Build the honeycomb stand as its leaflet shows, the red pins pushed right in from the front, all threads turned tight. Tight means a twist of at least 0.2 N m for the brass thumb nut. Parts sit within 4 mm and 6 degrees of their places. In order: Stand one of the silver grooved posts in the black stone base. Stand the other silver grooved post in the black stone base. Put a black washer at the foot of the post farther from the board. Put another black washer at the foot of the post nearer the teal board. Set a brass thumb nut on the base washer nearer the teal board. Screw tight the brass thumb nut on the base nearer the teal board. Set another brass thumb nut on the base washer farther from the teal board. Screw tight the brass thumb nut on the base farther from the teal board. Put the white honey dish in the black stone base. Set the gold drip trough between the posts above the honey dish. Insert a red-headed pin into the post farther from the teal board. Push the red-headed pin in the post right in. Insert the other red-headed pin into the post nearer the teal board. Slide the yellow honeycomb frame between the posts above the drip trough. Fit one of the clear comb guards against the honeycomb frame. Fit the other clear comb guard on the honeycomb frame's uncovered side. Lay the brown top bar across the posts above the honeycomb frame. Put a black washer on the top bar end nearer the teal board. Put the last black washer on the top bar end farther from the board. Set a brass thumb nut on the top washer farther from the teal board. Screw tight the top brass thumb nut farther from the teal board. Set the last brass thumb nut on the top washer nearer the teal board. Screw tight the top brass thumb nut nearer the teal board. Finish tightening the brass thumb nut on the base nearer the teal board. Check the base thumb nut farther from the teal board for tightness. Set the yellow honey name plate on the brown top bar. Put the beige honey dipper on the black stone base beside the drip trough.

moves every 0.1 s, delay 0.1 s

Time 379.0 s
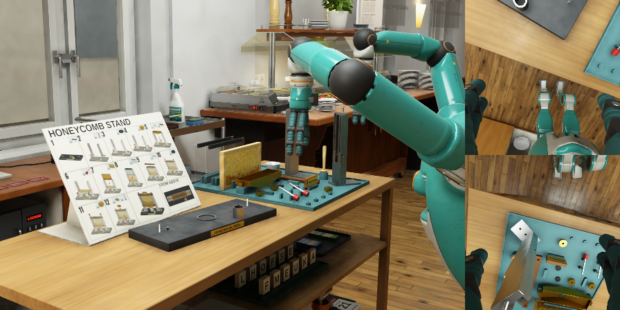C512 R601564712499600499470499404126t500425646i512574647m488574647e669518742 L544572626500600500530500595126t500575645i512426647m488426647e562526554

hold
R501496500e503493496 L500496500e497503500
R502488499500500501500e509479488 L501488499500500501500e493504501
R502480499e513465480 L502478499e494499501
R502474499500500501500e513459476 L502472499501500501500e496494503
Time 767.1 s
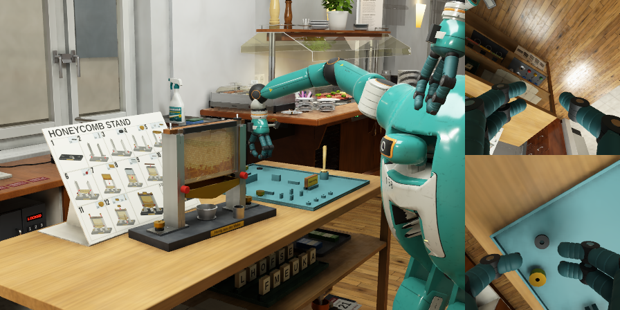C512 R525614786500600500547500412034t500472630i512523630m488523631e588533753 L589534514473596498498497400038t500528646i512473646m488473647e665517495

R500524501
R500521500
R500512500
hold
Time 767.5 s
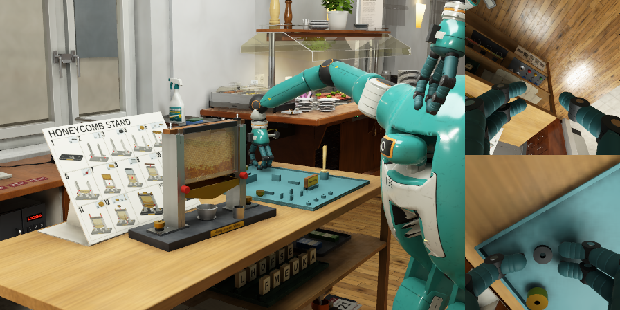C512 R525622786500600500547500412032t500474630i512524630m488523631e585533753 L589534514473596498498497400038t500528646i512473646m488473647e665517495

hold
hold
R500500500499500500500
Rt500504500i500495500m500495500
hold
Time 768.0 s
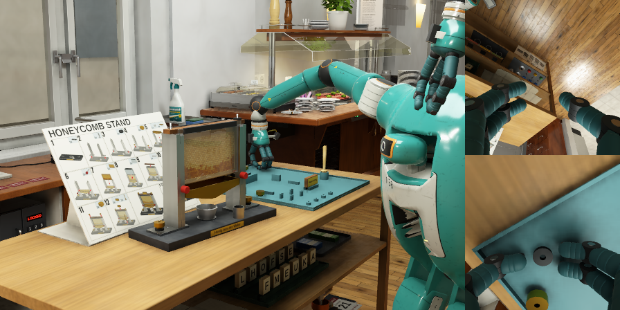C512 R525622786500600500547500412032t500474630i512524630m488523631e584533752 L589534514473596498498497400038t500528646i512473646m488473647e665517495

Rt500504500m500495500
Rt500503500i500495500m500495500
Rt500503500i500495500m500495500
Rt500503500m500495500
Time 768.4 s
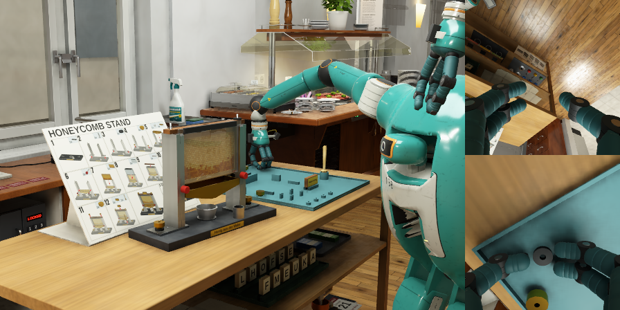C512 R525622786500600500547500412022t500479630i512518630m488517631e584533752 L589534514473596498498497400038t500528646i512473646m488473647e665517495

Rt500504500i500495500m500495500
Rt500504500i500495501m500495500
Rt500504500m500495500
Rt500504500i500495500m500495500
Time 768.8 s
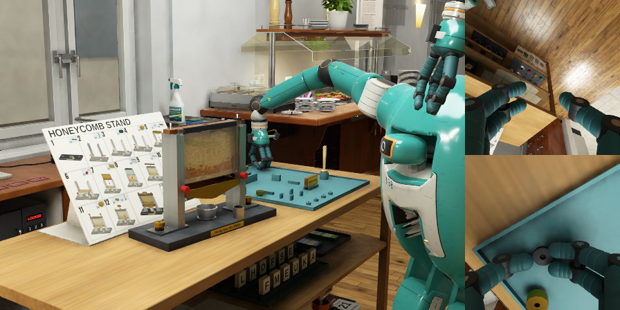C512 R525622786500600500547500412013t500483630i512514631m488512631e584533752 L589534514473596498498497400038t500528646i512473646m488473647e665517495

Rt500501499i500499499m500499499
Rt500502497i500497497m500497497
Rt500503497
Rt500504498i500496498m500496498
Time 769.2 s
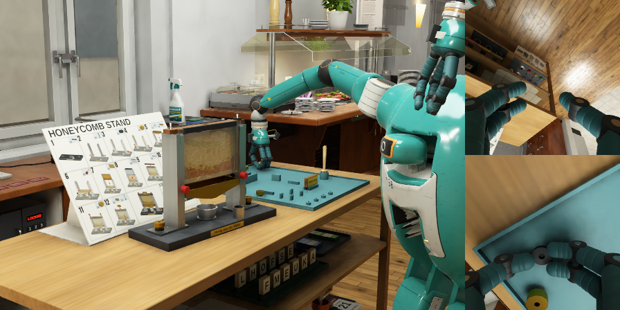C512 R525622786500600500547500412012t500483630i512512631m488511631e584533752 L589534514473596498498497400038t500528646i512473646m488473647e665517495

hold
hold
R499489498
R498478494
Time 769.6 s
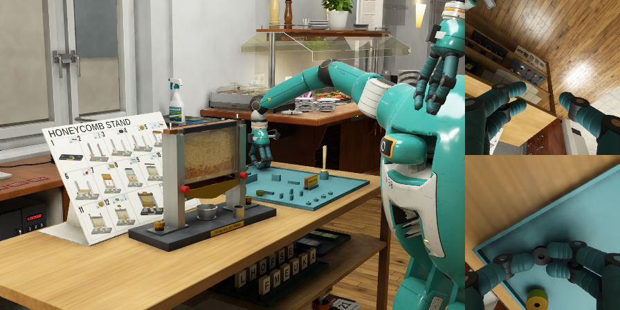C512 R525621786500600500547500412012t500483630i512512631m488511631e585533753 L589534514473596498498497400038t500528646i512473646m488473647e665517495

R495474479
R491475464
R488476456501500500500
R488477453
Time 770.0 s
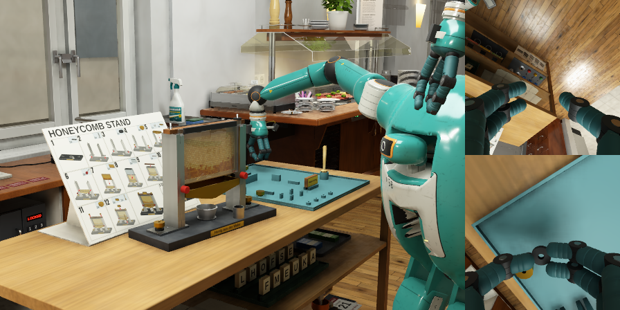C512 R522611777499600500547500412012t500483630i512512631m488511631e590531753 L589534514473596498498497400038t500528646i512473646m488473647e665517495

R488478453
R487478453
R487478452
R488477452e490500498
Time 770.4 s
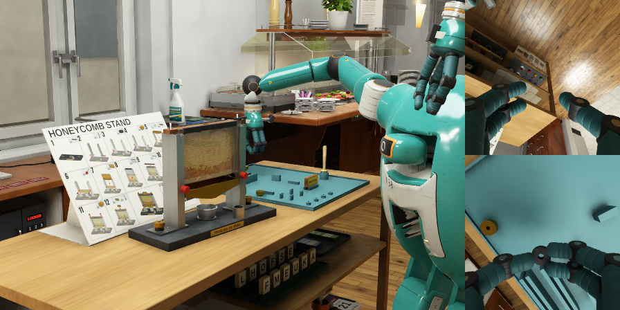C512 R516600754499600500547501412012t500483630i512512631m488511631e589528752 L589534514473596498498497400038t500528646i512473646m488473647e665517495

R487477453e487501497
R487477453
R487478453500500500500
R487477453
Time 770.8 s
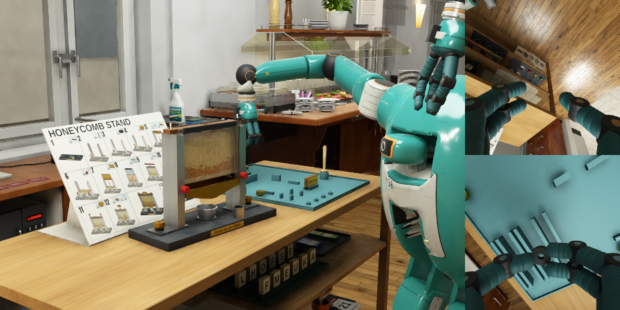C512 R512591735500600500547500412012t500483630i512512631m488511631e584527751 L589534514473596498498497400038t500528646i512473646m488473647e665517495

R488478454
R489480458
R491485468
R494490478
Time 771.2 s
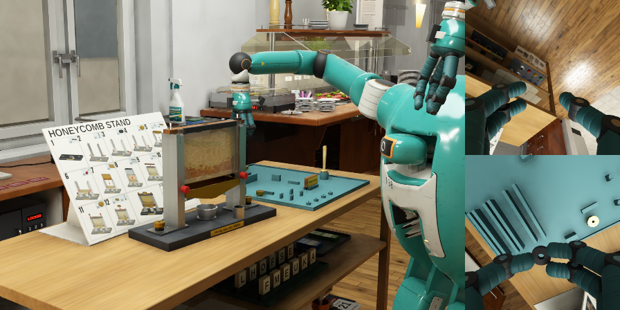C512 R507581715500600500547500412012t500483630i512512631m488511631e574525747 L589534514473596498498497400038t500528646i512473646m488473647e665517495

R497494489
hold
R500500500
hold
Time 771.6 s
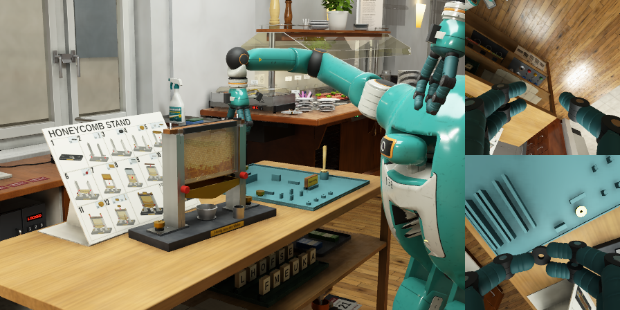C512 R505578709500600500547500412012t500483630i512512631m488511631e570525745 L589534514473596498498497400038t500528646i512473646m488473647e665517495

B501501500
B507505500
B519512499
B531520499
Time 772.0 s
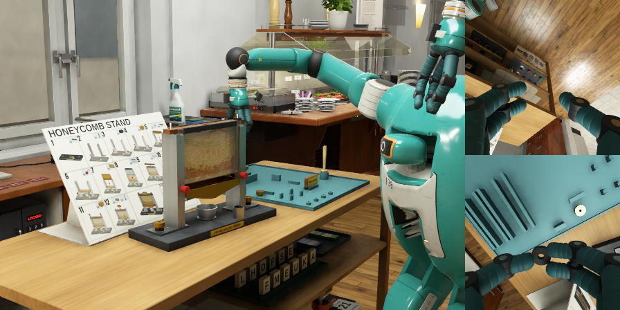C512 R504578708500600500547500412012t500483630i512512631m488511631e570525743 L588533513473596497498497400038t500528646i512473646m488473647e664517494

B540526499
B545529500
B545529499
B540526499
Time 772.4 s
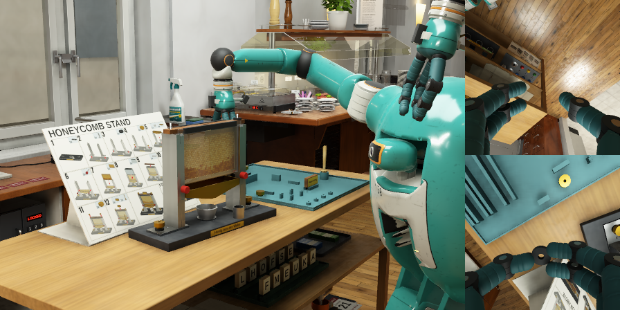C512 R492578689500600500547500412012t500483630i512512631m488511631e560525727 L576534493473596498498497400038t500528646i512473646m488473647e654517477

B532520499
B520512500
B507505500
hold
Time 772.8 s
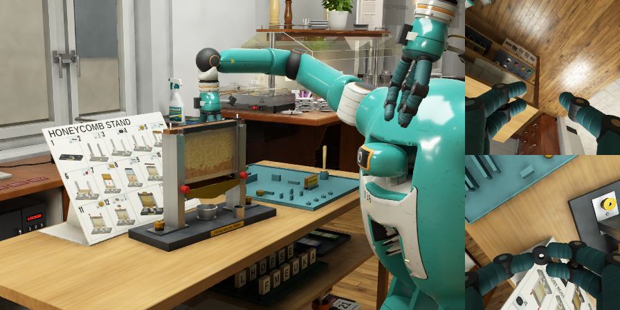C512 R484578676500600500547500412012t500483630i512512631m488511631e550525713 L567534480473596498497498400038t500528646i512473646m488473647e644517463

hold
hold
R498501498500500500500
hold
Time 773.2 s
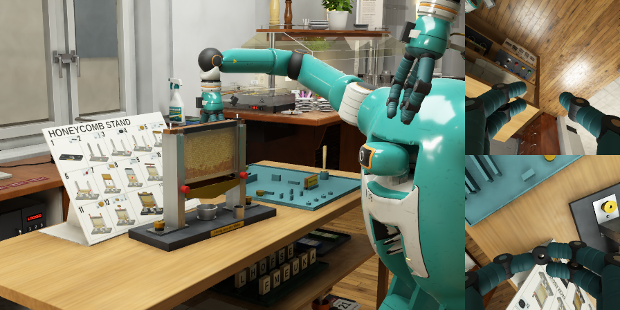C512 R485578678500600500547500411012t500483630i512512631m488511631e551525713 L568534482473596498497497400038t500528646i512473646m488473647e644517463

hold
hold
hold
hold
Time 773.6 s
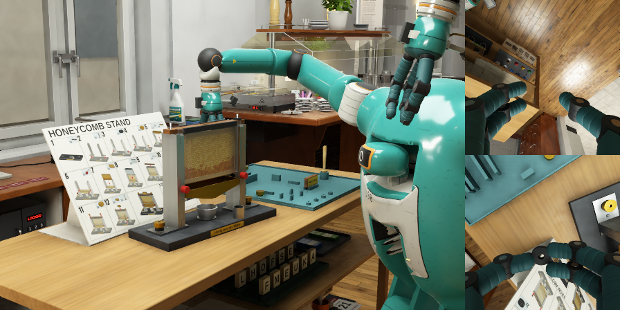C512 R485578678500600500547500411012t500483630i512512631m488511631e551525713 L568533482473596498497497400038t500528646i512473646m488473647e644517463

R497494490500495500500
R494487479500489500500
R491481468500484500500
R489477460500481500500
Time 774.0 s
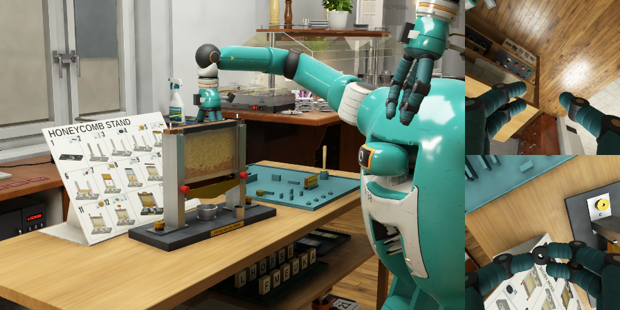C512 R483573669499600500559500419012t500483630i512512631m488511631e545524709 L568534482473596498497497400038t500528646i512473646m488473647e644517463

R488474456500478500500
R488473455500477499500
R488473454500478499500
R487475453500478500500
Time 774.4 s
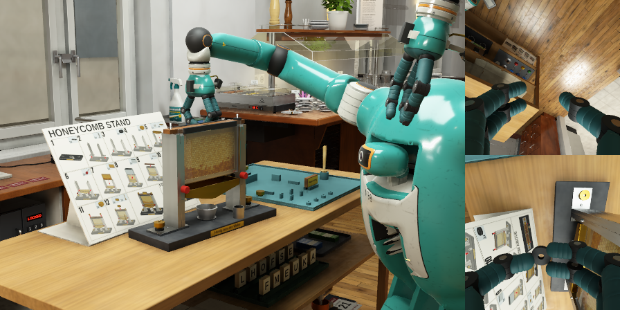C512 R478563652500600500580500440012t500483630i512512631m488511631e535521701 L568534482473596498497497400038t500528646i512473646m488473647e644517463

R487477453500477500500e473488463
R487478453500477500500e477488461
R487478452500478500500e478489457
R487479452500478500500
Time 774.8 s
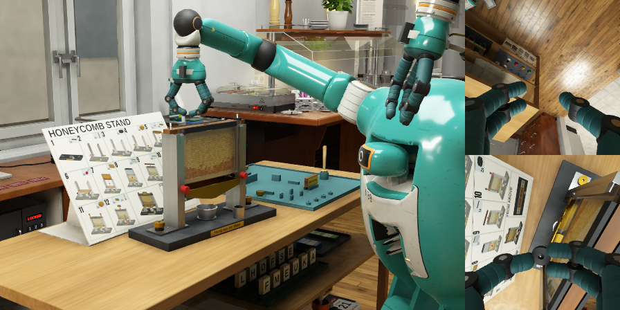C512 R472551628500600500597500476012t500483630i512512631m488511631e521515679 L568534482473596498497497400038t500528646i512473646m488473647e644517463

R487479452500477500500
R488479452500477500500e488488449
R488480454500478500500e494485447
R489484458500481500500m500497499e498487449
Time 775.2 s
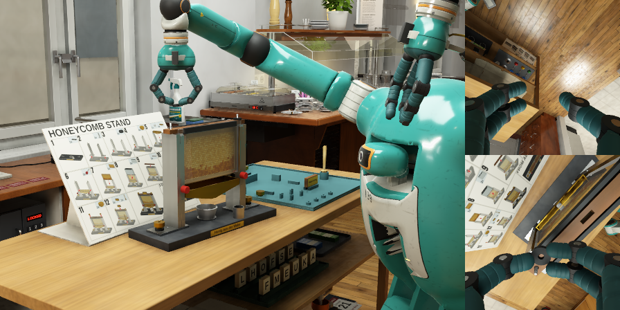C512 R467543610500600500600500506012t500483630i512512631m488511631e516512663 L568534482473596498497497400038t500528646i512473646m488473647e644517463

R493497473500487500500e500493469
R496512488500494500500e500500492
R498510498
R500503501499500501500
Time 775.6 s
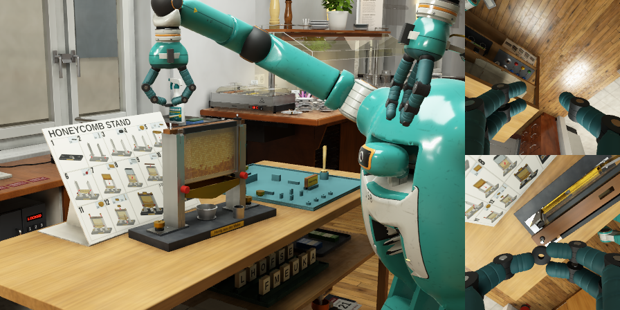C512 R465543600501600501597499522011t500483630i512512631m488511631e515509648 L568534482473596498497497400038t500528646i512473646m488473647e644518463

hold
R500500500
R499502499
R500510498
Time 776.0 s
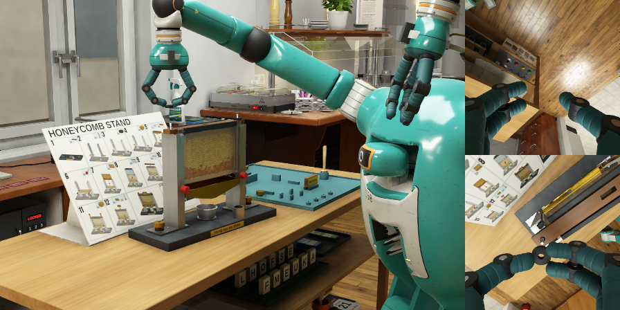C512 R465543600500600500597500522011t500483630i512512631m488511631e515509649 L568534482473596498497497400038t500528646i512473646m488473647e644517463

R501518498
R501518499
R501514499
R501511499
